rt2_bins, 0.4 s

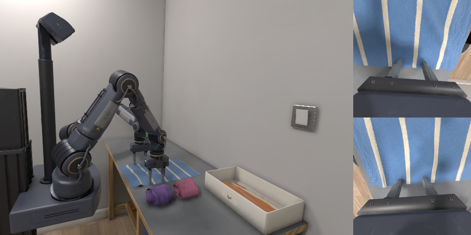R 428 -139 776, 0 -1 -100, 100 2 0, 55. L 419 122 777, 0 0 -100, -100 -2 0, 55. Base. Camera 83 -1029 1231, 44 89 -14, 90 -44 4

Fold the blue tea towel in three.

0 128 128 127 128 128 128 127 127 128 126 128 128 128 129 128 128 128
